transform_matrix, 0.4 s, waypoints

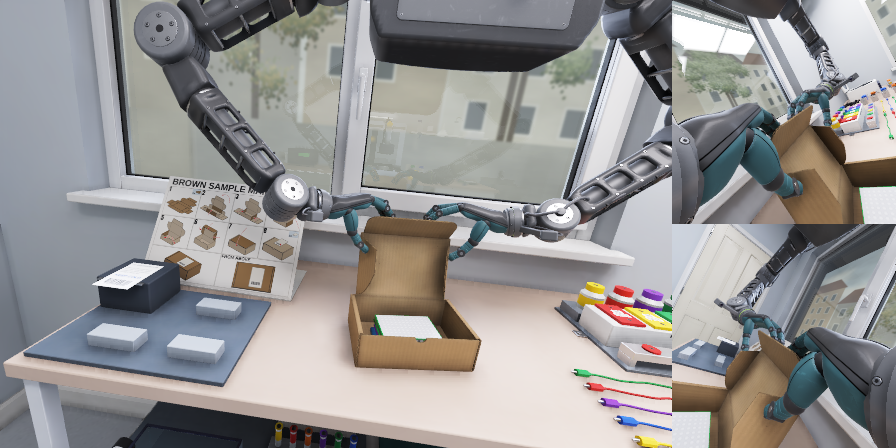R 45 -40 1040, 6 67 -74, 28 70 66, 75, tips 16 2 124, 21 92 125, 4 92 126, -12 93 122. L 29 100 1041, 27 -61 -74, -49 58 -65, 75, tips 15 -2 124, 21 -92 125, 4 -92 126, -12 -93 122. Base. Camera -611 145 1230, 96 7 -27, 10 -99 9
right matrix: -0.957 0.283 0.063 0.045 0.251 0.701 0.668 -0.040 0.145 0.655 -0.742 1.040; gripper: 0.075; thumb: 0.016 0.002 0.124; index: 0.021 0.092 0.125; middle: 0.004 0.092 0.126; ring: -0.012 0.093 0.122
left matrix: -0.829 -0.489 0.272 0.029 -0.541 0.579 -0.610 0.100 0.141 -0.653 -0.744 1.041; gripper: 0.075; thumb: 0.015 -0.002 0.124; index: 0.021 -0.092 0.125; middle: 0.004 -0.092 0.126; ring: -0.012 -0.093 0.122
base: 0.000 0.000 0.000

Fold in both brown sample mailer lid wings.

right matrix: -0.991 -0.003 0.130 -0.003 0.090 0.706 0.703 -0.045 -0.094 0.709 -0.699 1.031; gripper: 0.073; thumb: 0.017 0.004 0.124; index: 0.021 0.093 0.126; ring: -0.012 0.093 0.121
left matrix: -0.907 -0.226 0.355 -0.017 -0.410 0.669 -0.620 0.090 -0.098 -0.708 -0.699 1.031; gripper: 0.072; thumb: 0.017 -0.005 0.125; index: 0.022 -0.092 0.126
